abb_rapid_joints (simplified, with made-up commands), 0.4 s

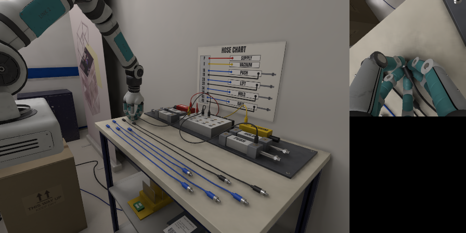R joints -31 43 95 17 38 107, 548 349 19, 0 20 -98, 2 -98 -20, 22, tips 0 -21 146, 12 -4 148, 10 13 148, -12 16 147, -13 -4 148. Torso joints 720. Base. Camera 130 -552 324, 59 75 -30, 79 -62 -1
MoveAbsJ [-31.2,42.9,94.7,16.9,37.5,106.9], v10, fine, tool0;
g_MoveTo 22.1;
Set_thumb [0.0,-21.2,146.5];
Set_index [12.1,-3.6,147.7];
Set_middle [9.6,12.7,147.7];
Set_ring [-11.7,16.3,146.8];
Set_little [-13.5,-3.9,148.2];
Set_torso [719.7];
Set_base [0.0,0.0,0.0];

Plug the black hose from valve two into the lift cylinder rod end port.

MoveAbsJ [-31.3,41.6,94.9,16.4,38.5,107.5], v30, fine, tool0;
g_MoveTo 9.7;
Set_thumb [0.0,-17.0,144.7];
Set_index [6.8,-1.6,144.1];
Set_middle [6.0,7.9,143.5];
Set_ring [-7.6,10.4,144.3];
Set_little [-6.1,-1.9,143.6];
Set_base [0.1,0.0,0.0];
